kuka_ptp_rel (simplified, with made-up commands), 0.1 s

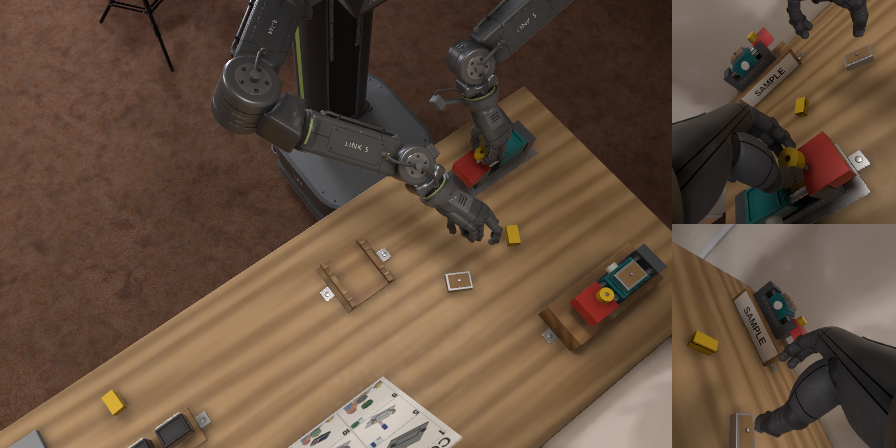R joints 109 54 -126 106 37 -25 58, 608 -206 925, 36 0 -93, 80 51 32, 62, tips 12 2 105, 20 76 105, 5 76 105, -9 34 55, -18 32 50. L joints 109 4 -114 103 66 -73 110, 486 -72 914, -1 0 -100, -100 -6 1, 17, tips 13 -25 105, 20 -55 105, 5 -54 105, -8 -36 47, -18 -35 43. Torso joints 665. Base. Camera 789 -659 1955, -31 23 -92, 59 80 0

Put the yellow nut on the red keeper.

R: PTP_REL {A1 0.02, A2 0.04, A3 -0.03, A4 -0.01, A5 0.01, A6 0.06, A7 -0.02}
R: GRIP(62.1)
L: PTP_REL {A1 0.00, A2 -0.06, A3 0.01, A4 -0.06, A5 0.04, A6 -0.02, A7 -0.02}
L: GRIP(2.4)
